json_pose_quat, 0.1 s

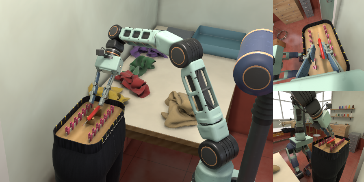R 524 -39 1061, -1 71 -71, 100 2 1, 28. Base. Camera -48 1117 1868, 29 -81 -51, -93 -37 6
{"arm": {"position": [0.524, -0.039, 1.061], "rotation": [0.272, -0.646, -0.661, -0.270], "gripper": 0.028}, "base": [0.000, 0.000, 0.000]}

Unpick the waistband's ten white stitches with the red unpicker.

{"arm": {"position": [0.530, -0.031, 1.040], "rotation": [0.272, -0.643, -0.664, -0.269]}}
